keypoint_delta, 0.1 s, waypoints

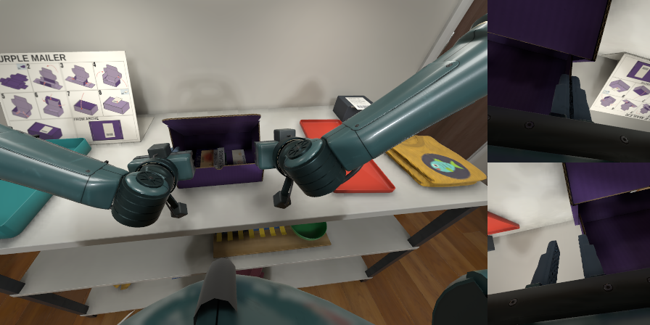R 68 265 355, -12 48 87, -99 0 -14, 27. L -170 281 348, -13 35 93, -99 3 -15, 2. Base. Head -6 42. Camera 1191, 0 67 74, 100 0 0

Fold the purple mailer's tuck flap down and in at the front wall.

R550449528474536479466545449 L500500500504499501495500499 B500500500 E502500
